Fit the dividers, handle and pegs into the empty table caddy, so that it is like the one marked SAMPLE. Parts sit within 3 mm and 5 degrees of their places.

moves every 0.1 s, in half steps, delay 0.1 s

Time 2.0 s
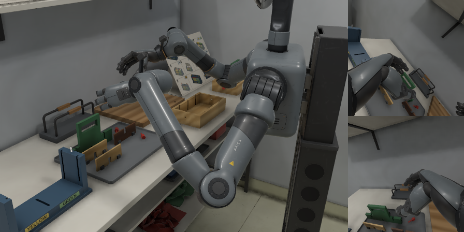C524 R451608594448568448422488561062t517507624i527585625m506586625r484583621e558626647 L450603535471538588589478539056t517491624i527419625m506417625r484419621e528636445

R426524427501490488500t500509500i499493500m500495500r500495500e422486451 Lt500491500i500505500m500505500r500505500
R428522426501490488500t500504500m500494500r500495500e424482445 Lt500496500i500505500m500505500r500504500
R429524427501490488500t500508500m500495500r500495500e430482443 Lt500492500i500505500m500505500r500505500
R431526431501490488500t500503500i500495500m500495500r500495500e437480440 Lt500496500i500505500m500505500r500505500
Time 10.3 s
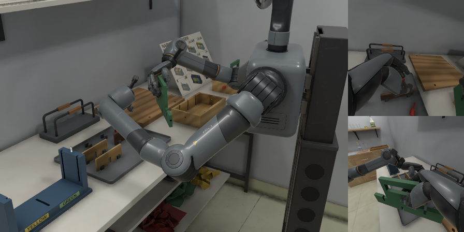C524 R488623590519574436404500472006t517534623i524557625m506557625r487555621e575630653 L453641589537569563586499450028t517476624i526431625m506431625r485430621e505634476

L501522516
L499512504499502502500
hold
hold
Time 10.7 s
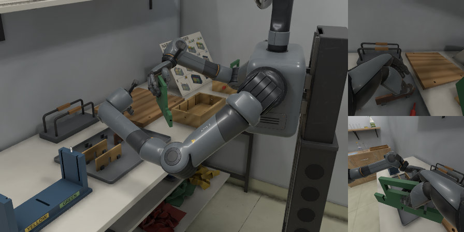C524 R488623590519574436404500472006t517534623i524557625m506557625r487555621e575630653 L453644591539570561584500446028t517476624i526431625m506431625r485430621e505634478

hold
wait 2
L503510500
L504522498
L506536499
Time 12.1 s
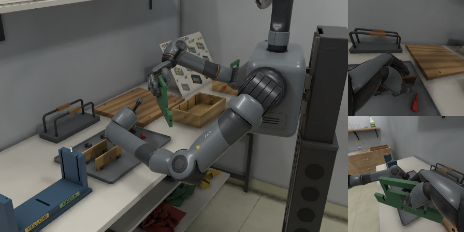C524 R488623590519574436404500472006t517534623i524557625m506557625r487555621e575630653 L456663593538570561585500447028t517476624i526431625m506431625r485430621e511641480

hold
hold
Lt500496500i500502500m500504500r500503500
Lt500494500i500505500m500506500r500505500
hold
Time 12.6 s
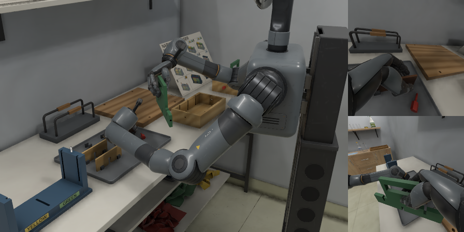C524 R488623590519574436404500472006t517534623i524557625m506557625r487555621e575630653 L456663593538570561585500447023t517473624i525433625m506434625r486433621e511641480

Lt500495500i500505500m500506500r500505500
Lt500495500i500505500m500506500r500505500
Lt500495500i500505500m500506500r500505500
Lt500495500i500505500m500506500r500505500
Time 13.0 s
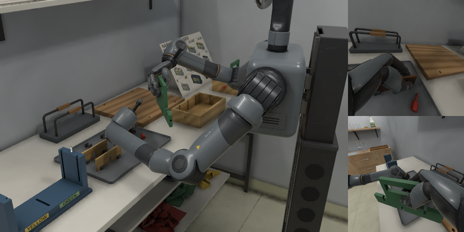C524 R488623590519574436404500472006t517534623i524557625m506557625r487555621e575630653 L456663593538570561585500447010t517467624i525439625m506441625r486439621e511641480

Lt500495500i500505500m500506500r500505500
Lt499495500i500505500m500506499r500505500
Lt500499500i500505500m500501499r500505500
Li499505500r500505500
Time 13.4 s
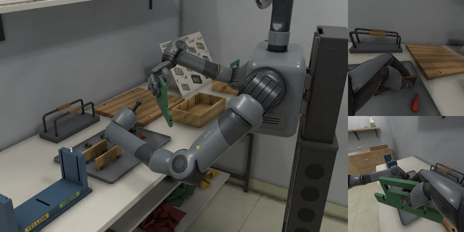C524 R488623590519574436404500472006t517534623i524557625m506557625r487555621e575630653 L456663593538570561585500447004t517464625i524444625m506445626r487444621e511641480

Lt501491497i500503499m500505498r500501499
Lt502480493i499508496m500508497r500503499
Rt501527489i499482493m500494497r500494497 Lt503470487i499513493m500510495r500505498
Lt504470487i499515493m500511495r500504498
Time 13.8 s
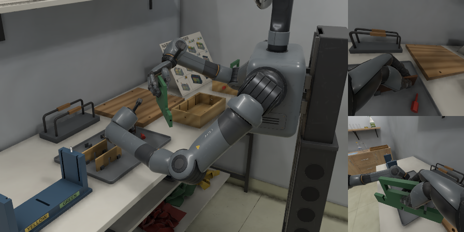C524 R488623590519574436404500472006t517534623i524557625m506557625r487555621e575630653 L456663593538570561585500447001t517462624i524445624m506445625r487445621e511641480

Lr500505498
L501500498
Lt504472487r500504498
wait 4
R505490504 L501492498
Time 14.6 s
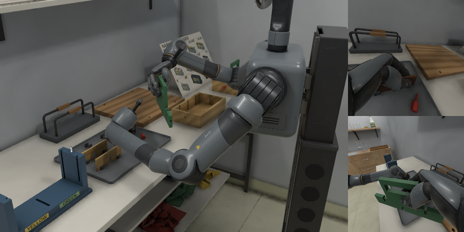C524 R488623590519574436404500472006t517534624i524557625m506556624r487555621e575630653 L456663593538570561585500447000t517462624i524445624m506445625r487445621e511641480

R513478509 L501484498
R526460516 L500468500501498498500
R536442521 L501456498501496498500
R543428529 L501452496502492501500
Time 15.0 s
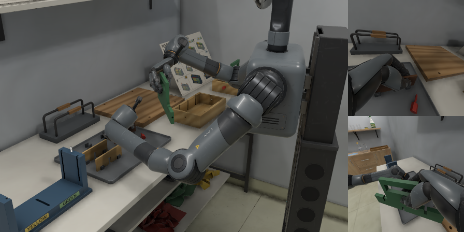C524 R491616592519574436404500472006t517534624i524557625m506556624r487555621e577627655 L456659593538569562585500448000t517461624i524445625m506445625r487445621e510639479

R550420533 L499456492500484500500
R552416535 L498466489498476499500e501496481
R550416533501500498500 L498474486500470500500e508502481
R545424530 L497480483500466500500e513506482
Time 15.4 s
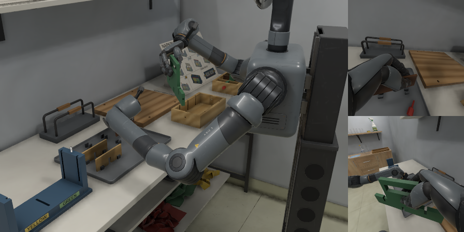C524 R502599599518574436404500472006t517534624i524557625m506556624r487555621e580620660 L455650591529569566592500461000t517461624i524445625m506446625r487446620e510638475

R539436525 L496482482500464500500e514510488
R526454519 L494484484500462500500e513512495
R516470512 L496484485500462500500e515514503
R508486506 L496482485497464500500e515514511
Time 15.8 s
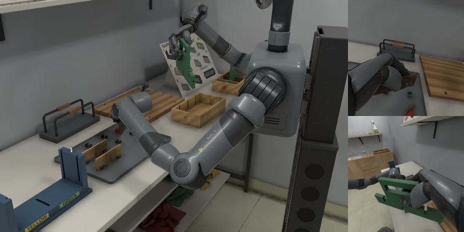C524 R509586604519574436404500472006t517534624i524557625m506556624r487555621e581615662 L453646587509569572599500487000t517461624i524445625m506446625r487446620e513641473

L496484485497464500500
L495482487500462500500e502508514
L497482488500462500500e467470494
L498482489498464499500e424416472
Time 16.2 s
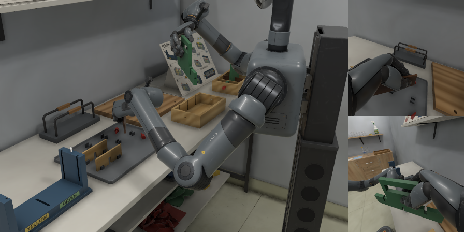C524 R510585604519574436404500472006t517534624i524557625m506556624r487555621e581615662 L451643584489569572599500516000t517461624i524445625m506446625r487446620e512640474

L494484484498464499500e411388473
L493486483498466499500e430400491
R500498500 L495486487498470499500e453428508
L497490493498480499500e472456512
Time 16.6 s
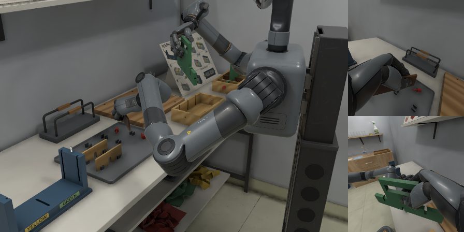C524 R510585604519574436404500472006t517534624i524557625m506556624r487555621e581615662 L450639581471569566592500540000t517461624i524445625m506446625r487446620e497620471

L498494496500488500500e484476508
L498496496500494500500
Li499517493r500502499
hold
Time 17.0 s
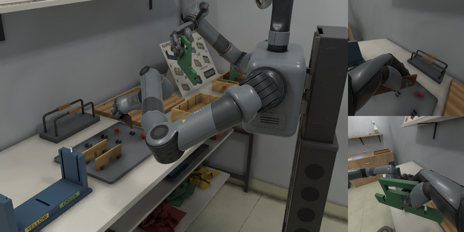C524 R510585604519574436404500472006t517534624i524557625m506556624r487555621e581615662 L449638580465569564588500548000t517461624i524445625m506446625r487446620e495617472

hold
Rt503528489i499482492r500496498 B500500497
B500500490
B500500479
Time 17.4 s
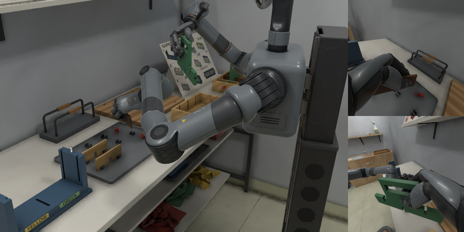C524 R510585605519574436404500472006t517534624i524557625m506556624r487555621e582615662 L449638580466569564588500547000t517461624i524445625m506446625r487446620e495617473

L503500502 B500500467
R502498504 B500500456
L502500504 B500500447
R503498502500502500500 B500500440
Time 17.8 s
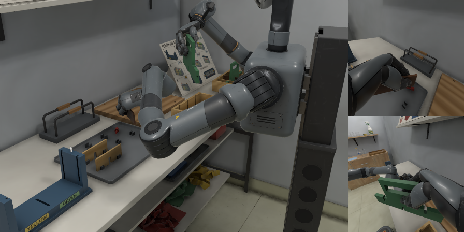C524 R518585613512574434402500483006t517534624i524557625m506556624r487555621e598615663 L455638596473569567593500537000t517461624i524445625m506446625r487446620e488617487

B500500434
B500500428
L502498501 B500500423
B500500420
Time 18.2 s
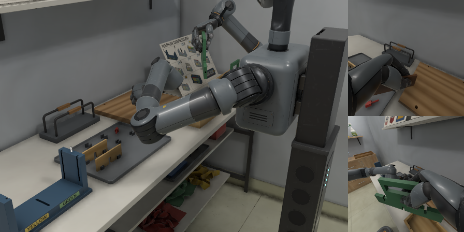C524 R535585628498574433400500504006t517534624i524557625m506556624r487555621e625615660 L470638623487569571598500518000t517461624i524445625m506446625r487446620e479617510

R503500500 B500500419
B500500421
B500500424
B500500428
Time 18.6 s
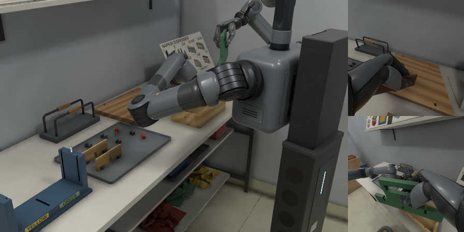C524 R559585639482574436404500528006t517534624i524557625m506556624r487555621e653615649 L494638651504569572600500494000t517461624i524445625m506446625r487446620e476617539

B500500434
B500500440
R498498499 L500500497 B500500448
Lt503473488i499517492 B500500457
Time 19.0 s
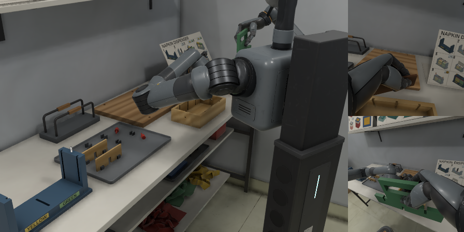C524 R579585644469574440411500546006t517534624i524557625m506556624r487555621e673615636 L518638668518569570597500475000t517461624i524445625m506446625r487446620e479617561

L497500498 B500500467
B500500478
B500500489
R496500499 L497500498
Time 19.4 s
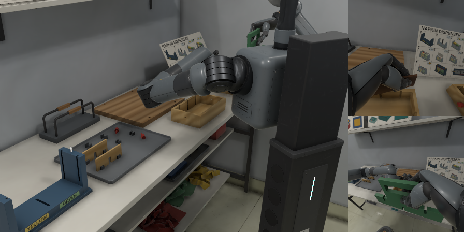C524 R589585645464574443416500554006t517534624i524557625m506556624r487555621e680615630 L530638675524569568594500466000t517461624i524445625m506446625r487446620e481617569

hold
hold
Rt503528488m500495498
hold
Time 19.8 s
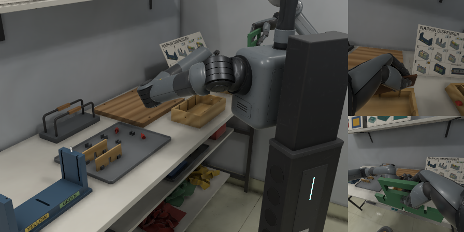C524 R589585645464574443416500554006t517534624i524557625m506557625r487555621e680615631 L530638674525569568594500466000t517461624i524445625m506446625r487446620e481617569

hold
hold
R504498491 L500500497500496500500e499492504
R510500480 L499498494500492500500e497484510
R519500460 L500496490500484500500e499474519
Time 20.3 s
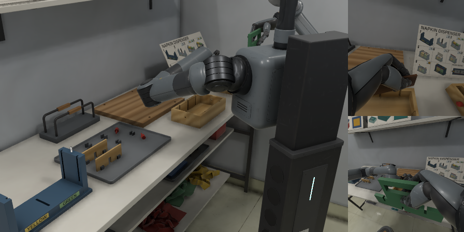C524 R590585643464574443416500554006t517534624i524557625m506557625r487555621e680616629 L530638674523569569595500469000t517461624i524445625m506446625r487446620e480615570

R528498444 L499498487500476500500e505470528
R532498439 L499496484500472500500e512470535
R529500439 L498498482499468502500e516474539
R520500455 L498498482499464502500e522482538
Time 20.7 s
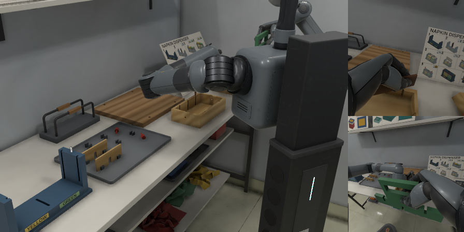C524 R595585630464574444416500554006t517534624i524557625m506557625r487555621e685620623 L529638671508569572599500489000t517461624i524445625m506446625r487446620e482609576

R511498474 L498498482500464500500e525480538
R507498487 L498498482500466500500e525476538
L497498483497466500500e526478536
L499498484497466500500e528466540
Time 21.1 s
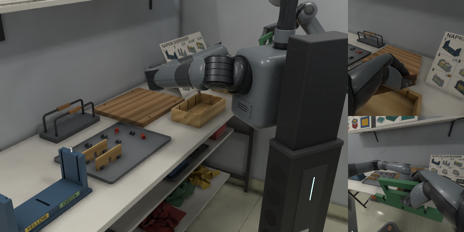C524 R597585627464574443415500553006t517534624i524557625m506557625r487555621e686621621 L528637667489569572599500515000t517461624i524445625m506446625r487446620e487605584

L502498484498466499500e528414550
L499496484500464500500e533390551
L494494484499464502500e538402542
Re501500498 L496496482497464500500i499518491r500501500e544424534
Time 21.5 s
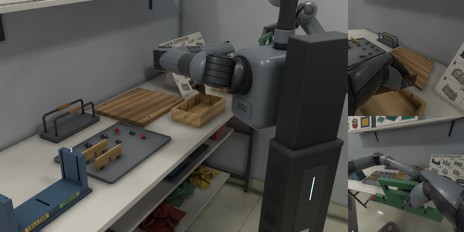C524 R597585627465574443415500553006t517534624i524557625m506557625r487555621e685620621 L527637663471569566592500540000t517461624i524445625m506446625r487446620e495586594

L496496482498464499500e545440527
L497498483498466499500e544448522
L498498486498466499500e543458519
L498496486498466499500e540470516
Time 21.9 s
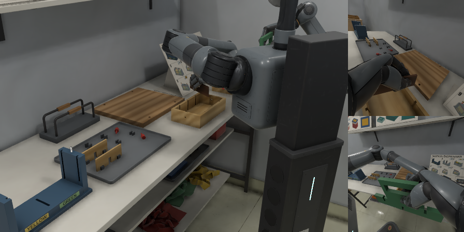C524 R597585627465574443415501553006t517534624i524557625m506557625r487555621e686621622 L525637659455569556578500563000t517461624i524445624m506446625r487445621e504575599

L496496485498466499500e535476513
L496500485500466500500e533482512
L497502488500470500500r500503499e532486511
R500500500 L497508490500476500500e521498508
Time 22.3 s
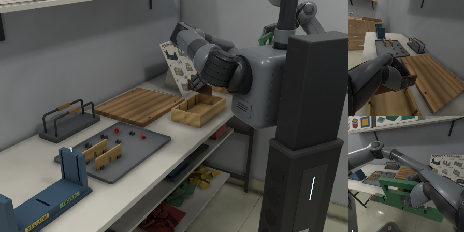C524 R597585627465574443415500553006t517534624i524557625m506557625r487555621e686620621 L524637656442569543560500580000t517461624i524445624m506446625r487445621e512570601

L499514492498484499500e515504506
L499514494498492499500e509504504
L500512497e506500502
hold
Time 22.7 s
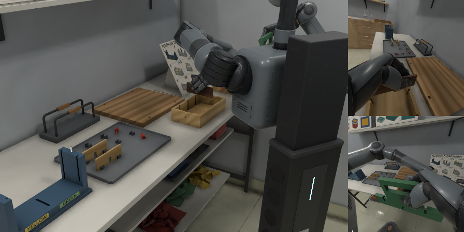C524 R597585627465574443415500553006t517534624i524557625m506557625r487555621e686620621 L524639654439569538554501584000t517462624i524445624m506446625r487446621e514571602

L500502500
hold
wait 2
L502510497496500502500
L505520496492502504500e521506508
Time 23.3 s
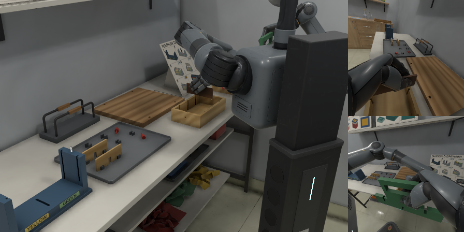C524 R597585627465574443415500553006t517534624i524557625m506557625r487555621e686621621 L524640654439569538554501584000t517462624i524445624m506446625r487446621e515572603

L507524497489504505500e527508510
L507522497489504505500e524508508
L502514497493502503500e518502506
Le504498501
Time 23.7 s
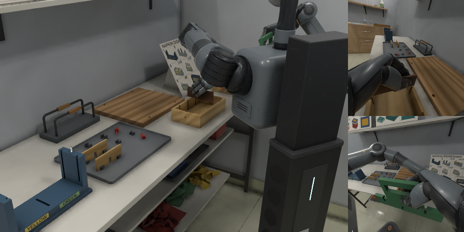C524 R597585627465574443415500553006t517534624i524557625m506557625r487555621e686620621 L525645653437570534555509583000t517462624i524445624m506446625r487446621e520573604

hold
hold
hold
L501500498499500502500
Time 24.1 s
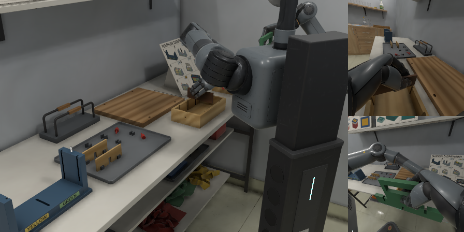C524 R597585627465574443415500553006t517534624i524557625m506557625r487555621e686621621 L525645653437570534556509583000t517462624i524445624m506446625r487446621e520573604

L503504500503502507500
L503510500506502509500e519500504
L503508500504502508500e519498504
L501506498504500505500e513498502
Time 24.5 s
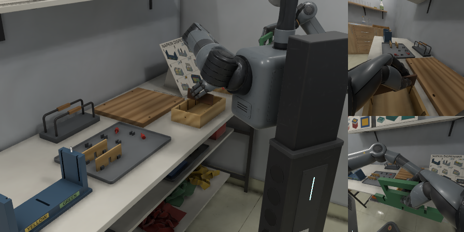C524 R597585627465574443415500553006t517534624i524557625m506557625r487555621e686620621 L525647654434566537556510582000t517462624i524445624m506446625r487446621e523573605

L502506497503502502500e507496500
L501506496500504503500
L502504497500502503500
L501506498502500504500
